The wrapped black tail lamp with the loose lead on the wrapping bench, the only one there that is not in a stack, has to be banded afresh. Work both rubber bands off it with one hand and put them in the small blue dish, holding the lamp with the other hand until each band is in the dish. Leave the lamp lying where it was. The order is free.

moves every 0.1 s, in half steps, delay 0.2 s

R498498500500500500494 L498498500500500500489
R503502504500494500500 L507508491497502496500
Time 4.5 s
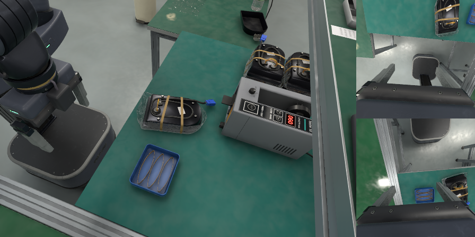C555 R450597306500600500533500594110e383499320 L467574412500600500467500406110e407491456

R511506509500484502489 L523522473493506493478
R520512513501476504500 L537536459488508489500
R522512517501474504486 L544542452484508486471
R523512519499470504500 L547546445481510482500
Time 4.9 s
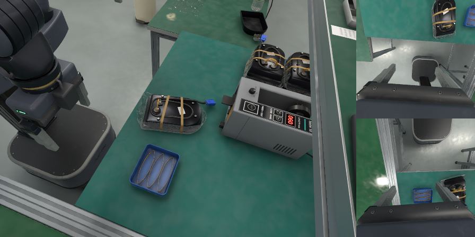C555 R451598307499600500526500597100e384499320 L470578408503600497464498407099e409492455

R525512519499468504495 L549548441481512482488
R529514520501466504500 L554552436481512480500
R531516520501464504494 L560556433479512479489
R531516520501462504500 L559556431477514479500
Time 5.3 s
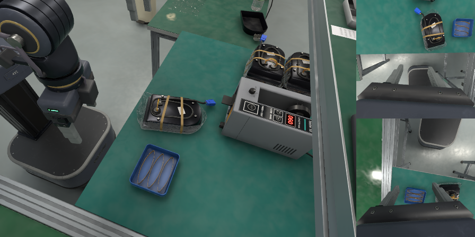C555 R457601311495600499504501600087e391503321 L481588396513598484457491410066e417495451

R529518522499462504494 L559556429477514479489
R531518522499462504500 L561556429477514479500
R531518522499462504494 L561556431477514479489
R531520520499464504500 L559554431477514479500
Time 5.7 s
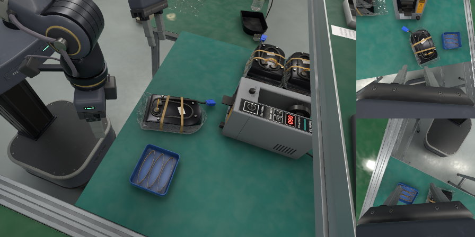C555 R464605315492600497477501597075e398508321 L494600382525591467446485417044e429502445

R529520522499466504495 L555552432479512479490
R529520520499466504500 L556550434479512479500
R529522518498466502494 L552548436479512481489
R529524520498466502500 L549544443481510482500
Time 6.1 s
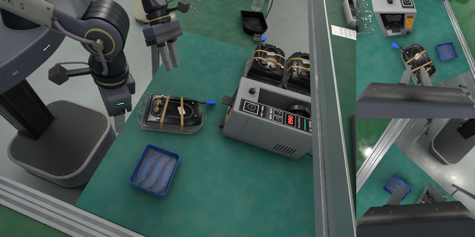C555 R471609319490599494452500588064e405515323 L506612367533581451436481425022e443514442

R529526520496466503495 L544540450483510482489
R531528520496466503500 L538534454484508484500
R533530520496464503494 L533530459486508488500
R533532520496462503500 L522520471491506491500
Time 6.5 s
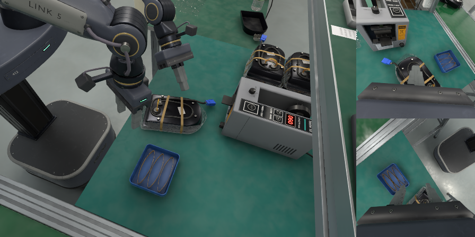C555 R477615323489599490432500573053e412521326 L516622356538570439428480433000e454532441

R531532520496462501494
R531532520494462501500
R531532520494464501495 L498496500
R533534518496464501500
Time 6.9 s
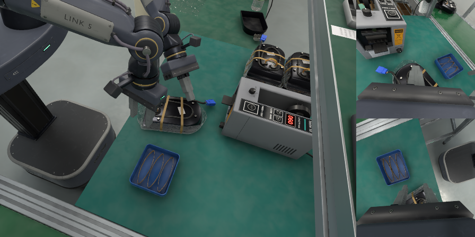C555 R485621327491598484414500552041e418530330 L520625351539565434425480436000e459544442

R530530516496466501494
R526528517496468501500
R524526517496472501495
R522524513496474501500
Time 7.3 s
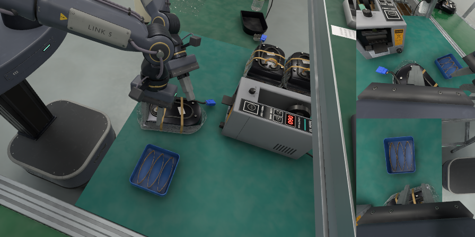C555 R492628331494598479404501528030e423538334 L520625351539564434425480436000e459544442

R520520511496478501500
R513512508498484500500
hold
hold
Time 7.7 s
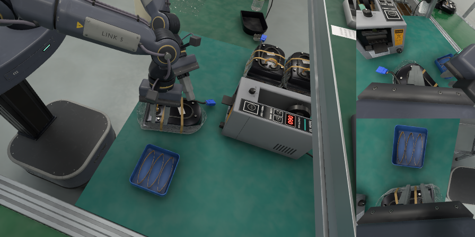C555 R497633334497597476401500511025e426545338 L520625351539564434425480436000e459543442

hold
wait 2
R496498499 L496496499
hold
R496496499
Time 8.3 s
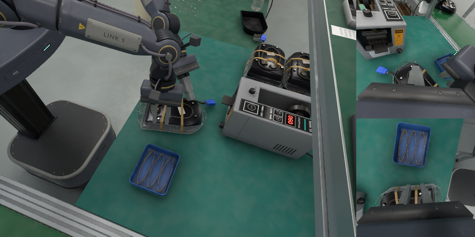C555 R497634334498597476400500509025e426546339 L520625351539564434425480436000e459543442

hold
hold
R498506498499498490500 L498524500
R499512496497496480500 L498548498
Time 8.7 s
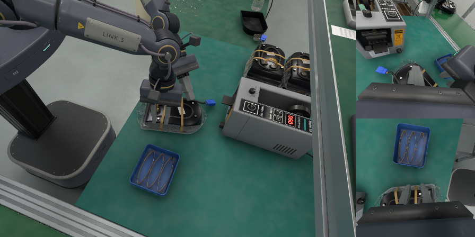C555 R497633334498597476400500509025e426546338 L520625351539564434425480436000e459543442

R499516494498494472500 L498560498
R499516494498492468500 L498552498
R497518494497490466500 L496542501
R497518496497490466500 L496530503
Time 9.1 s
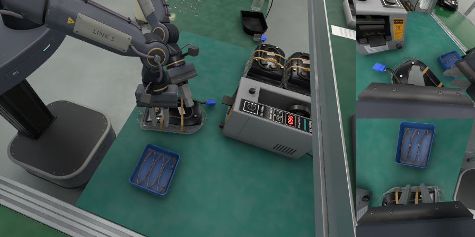C555 R497636333513596475401515506025e424540337 L520635350539564434425480437000e461549441

R498518498498492468500 L496522503
R498516500498494472500 L495520505
R500516502499494478500 L495522505
R501516504498496486500
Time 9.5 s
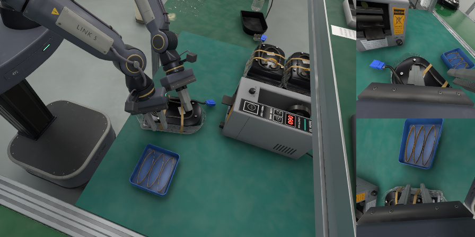C555 R497640332537589474407538499025e421532340 L520639351540563434425480436000e462555442

R499512508499498494500
R500508512
R500504514
R500504516
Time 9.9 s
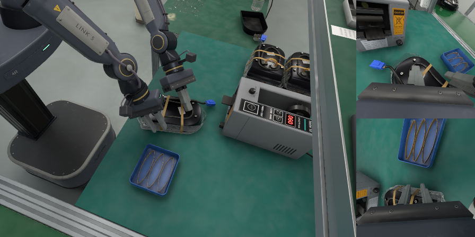C555 R497643334545586475411545497025e421532348 L520639351540562433425481437000e462556442

hold
hold
L494522503
R501500506502500500490
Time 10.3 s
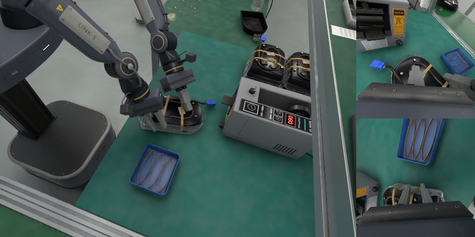C555 R497644335545586474411545497025e421533350 L520639351540562433425481437000e462556442

R501500506502500500474
hold
hold
R499500506
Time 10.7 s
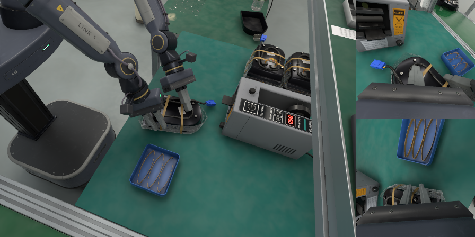C555 R497644335544586474411545497013e421533350 L520639351540563433425481437000e462556442

hold
R497502506500498500500
hold
L495522505
hold
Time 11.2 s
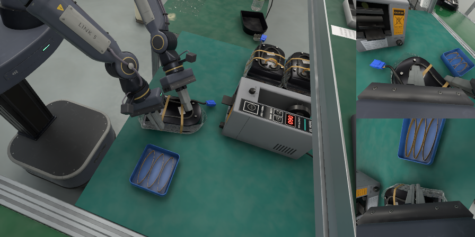C555 R497644335545585474411546497002e421533350 L520639351540563433425481437000e462556442

hold
R486502504502500502500
R478500501501500506500
R469496494496494513500
R466494488492486519500 L497522506
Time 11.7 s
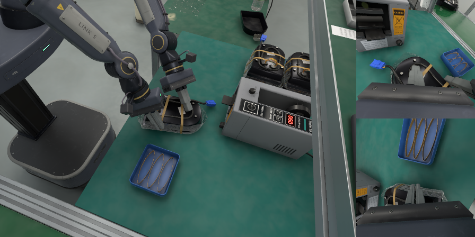C555 R497644335545585474411546497002e421533351 L520639351540563433425481437000e462556442

R463492483489480526500
R463490483488476530500 L499522508504498503500
R464488485488476530500
R468488488490476530500 L499522510
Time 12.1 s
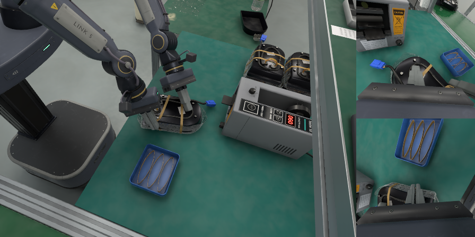C555 R492643335538589474408536487001e420531345 L520639351540562433425480437000e462556443

R468490488492474531500
R468490488494474531500
R462494489496474531500 L496522503
R456496490496474533500 L497522504
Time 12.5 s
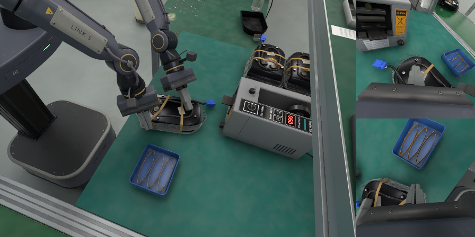C555 R487642334525593474407516468001e420531336 L521639352541562433425481436000e462555443

R452502488497476535500
R444504491499478536500
R437506498502484530500 L499522506
R435504509507494521500
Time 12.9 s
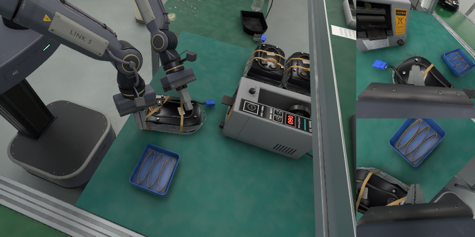C555 R481642334511597476413498452002e419532331 L521639351541563433425480436000e462555443

R435500525512506511500
R437498541515514504500
R441494556519518504500
R458494560521520503500
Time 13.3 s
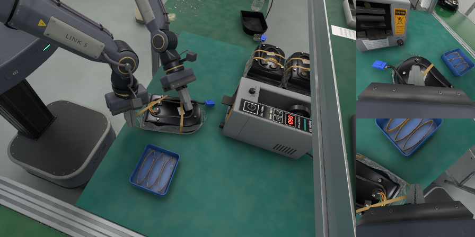C555 R472643337502598482416492447002e418531328 L520639351540563433425480437000e462555443

R471494567525516503500
R479494569526508500500
R486492573528502500500
R492492574528498500500
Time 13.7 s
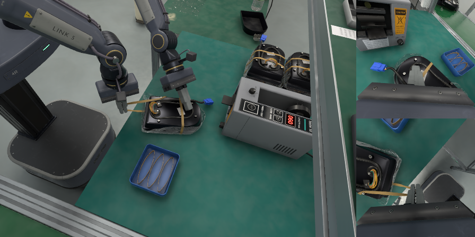C555 R465642351501600497409500457002e416527327 L520639352540563433425480436000e462556443

R498496575528498500500
R505498580528498500500
R514494575524496501500
R525488567522496501500
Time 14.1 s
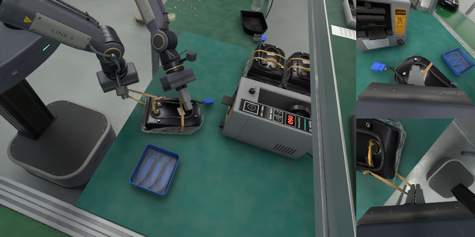C555 R465641366503599516409510460002e416530323 L520639352540563433425480436000e462556443

R539474551518500500500
R543464533512502498500
R534450510504506499500
R523440491494510503500
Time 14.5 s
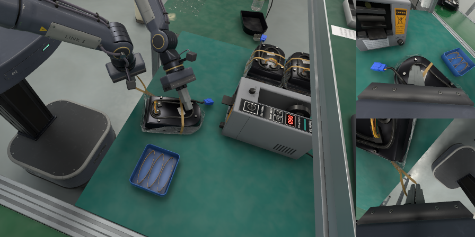C555 R470638379502595531410515460001e419536323 L521639352540563433425480436000e462556443

R515434478489512506500
R510432470485514506500
R505434461481518507500
R502436457476522505500
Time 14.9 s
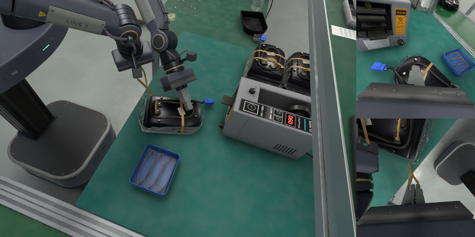C555 R476627379503596529407513465001e417532325 L521639352540563433425481436000e462556443

R500440458476522505500
R497450464480520505500
R497470478488512504500
R499488492
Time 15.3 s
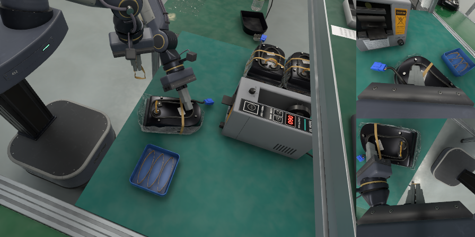C555 R477613370502599514403505478001e413522329 L521639352541563433425481436000e462556443

hold
hold
hold
hold
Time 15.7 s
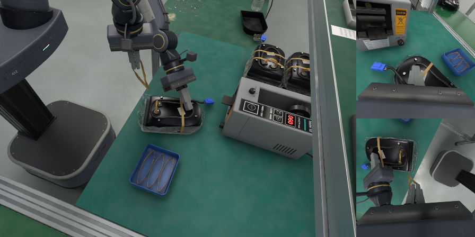C555 R477610367501600509401502483001e412520331 L521639352541563433425481436000e462556443

R500500500
R500502502
hold
R500500500
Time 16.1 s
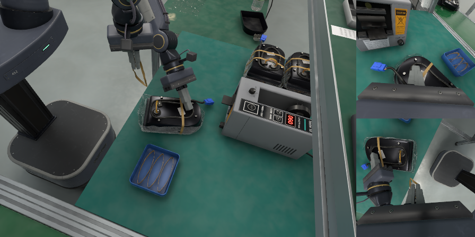C555 R477610367501600509402502483001e412520331 L521639352541563433425481436000e462556443

hold
hold
hold
hold
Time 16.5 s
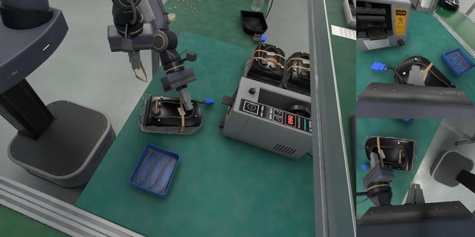C555 R477610368501600509402502483001e412520331 L521639352541563433425481436000e462556443

hold
hold
hold
hold
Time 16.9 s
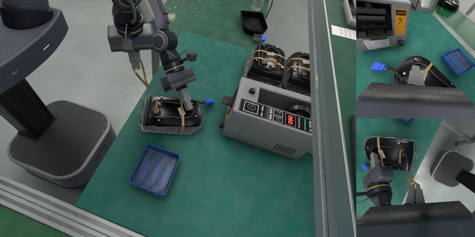C555 R477610368501600509402502483001e412520331 L521639352541563433425481436000e462556443

hold
hold
hold
hold
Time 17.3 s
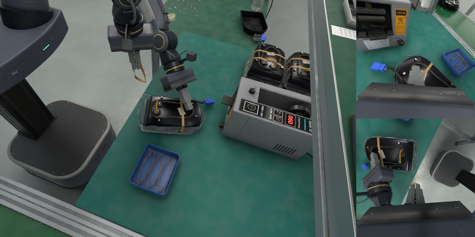C555 R477610368501600509402502483001e412520331 L521639352541563433425481436000e462556443

hold
hold
hold
hold
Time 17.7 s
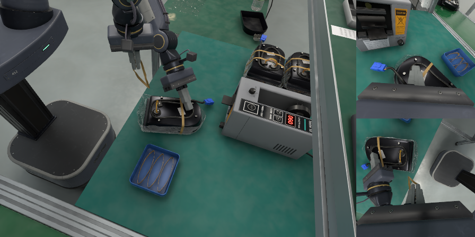C555 R477610368501600509402502483001e412520331 L521639352541563433425481436000e462556443

hold
hold
hold
hold
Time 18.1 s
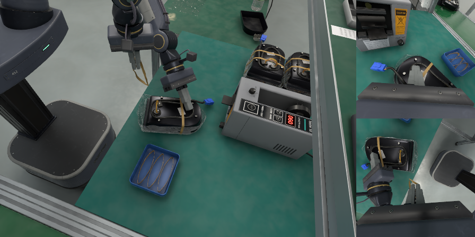C555 R477610368501600509402502483001e412520331 L521639352541563433425481436000e462556443

hold
hold
hold
hold
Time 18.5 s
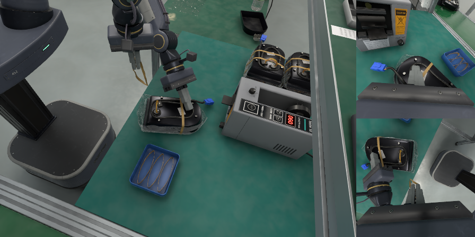C555 R477610368501600509402502483001e412520331 L521639352541563433425481436000e462556443

hold
hold
hold
hold
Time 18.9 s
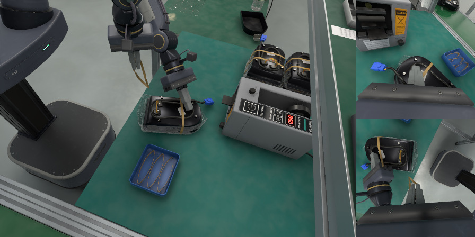C555 R477610368501600509402502483001e412520331 L521639352541563433425481436000e462556443

hold
hold
hold
hold
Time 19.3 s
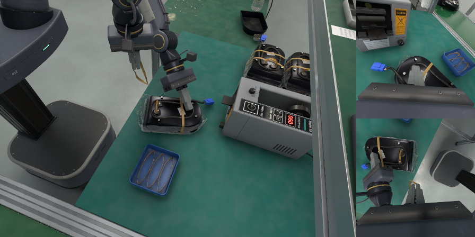C555 R477610368501600509402502483001e412520331 L521639352541563433425481436000e462556443

hold
hold
hold
hold
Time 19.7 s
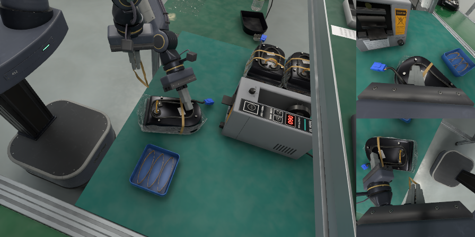C555 R477610368501600509402502483001e412520331 L521639352541563433425481436000e462556443

hold
hold
hold
hold
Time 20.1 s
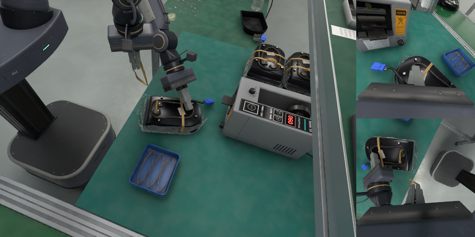C555 R477610368501600509402502483001e412520331 L521639352541563433425481436000e462556443

hold
hold
hold
hold
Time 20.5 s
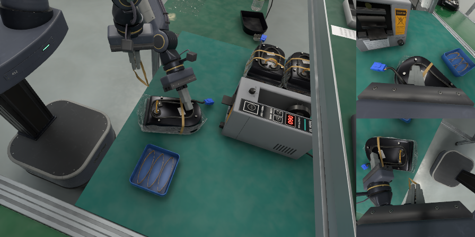C555 R477610368501600509402502483001e412520331 L521639352541563433425481436000e462556443

hold
hold
hold
hold
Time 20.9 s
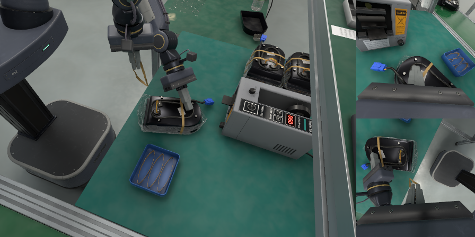C555 R477610368501600509402502483001e412520331 L521639352541563433425481436000e462556443

R488500469492508501500 L499516504
R477500434482514500500 L498512502
R470500409476518501500
R466502400472522502500
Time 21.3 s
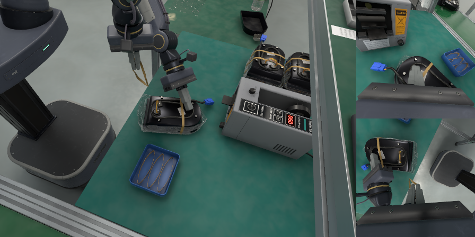C555 R476610365501600507401502485001e411519330 L521639352540563433425481436000e462556443

R470502397472522502500
R476502396474524501500
R491504402480524501500
R508508406486522498500
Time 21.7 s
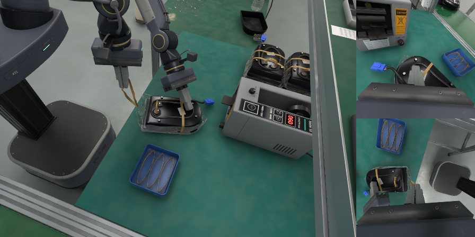C555 R470611346500599488400500499001e406514329 L521639352540563434426481436000e462555442

R528510411492522497500
R545512415496522497500
R557514416497524494500
R562516419499524494500
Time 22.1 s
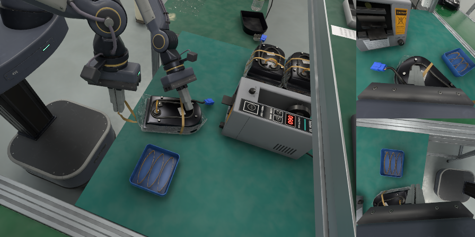C555 R471612326498598478401501515001e406515326 L521639352540563434426481436000e462555442

R564514423501522494500
R563514429503520494500
R554512440501518494500
R546510449501514496500
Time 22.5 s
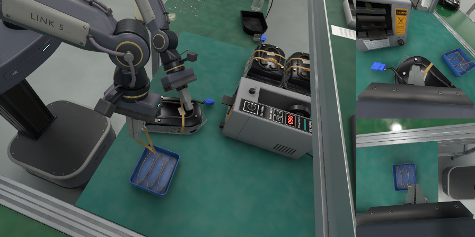C555 R484615308497598478405504532001e414527321 L521639352540563434426481436000e462555442

R525504472499508496500
hold
R500498502
hold
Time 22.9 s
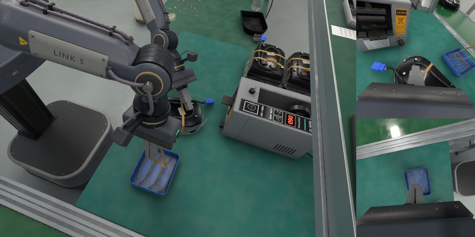C555 R493618298498598480409506542001e419540319 L521639352540563434426481436000e462555442

hold
R498500500
hold
hold
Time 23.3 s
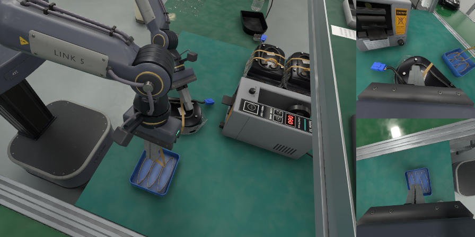C555 R494617298498598479409507542001e419539320 L521639352540563434426481436000e462555442

hold
hold
hold
hold
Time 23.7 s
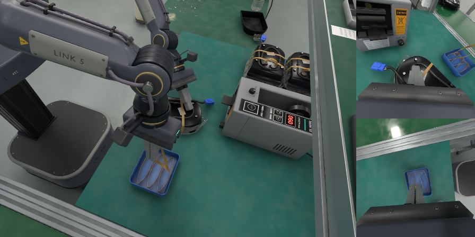C555 R494618298498598479409507542001e419539320 L521639352540563434426481436000e462555442

hold
hold
hold
hold
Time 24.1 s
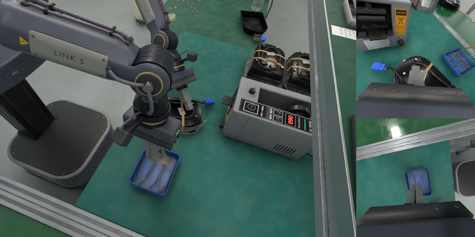C555 R494618298498598479409507542001e419539320 L521639352540563434426481436000e462555442

hold
hold
hold
hold
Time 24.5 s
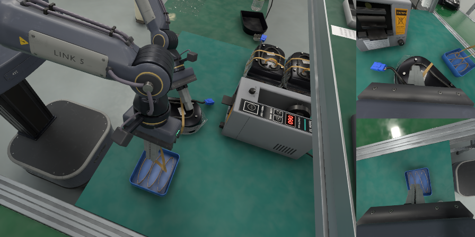C555 R494618298498598479409507542001e419539320 L521639352540563434426481436000e462555442

hold
hold
hold
hold
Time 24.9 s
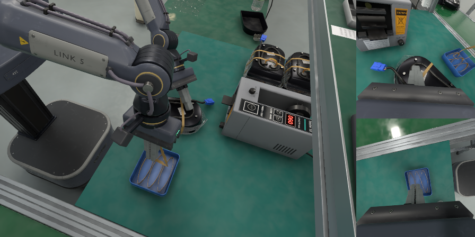C555 R494618298498598479409507542001e419539320 L521639352540563434426481436000e462555442

hold
hold
hold
hold
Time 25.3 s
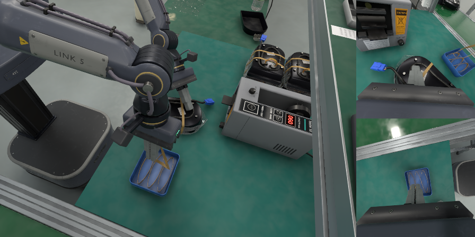C555 R494618298498598479409507542001e419539320 L521639352540563434426481436000e462555442

hold
hold
hold
hold
